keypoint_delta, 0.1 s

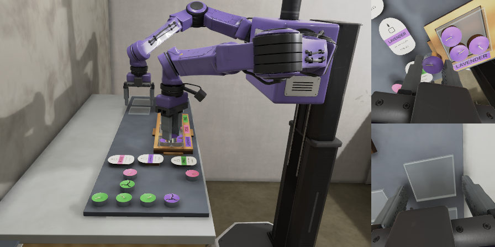R -177 403 1283, 0 100 0, -100 0 -4, 94. L -26 370 881, 1 100 -1, 57 0 82, 35. Base. Camera 454, 2 36 93, 100 -4 0

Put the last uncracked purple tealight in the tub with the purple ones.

R501501500498500500498499500 L483503566496500499501500506 B500500500
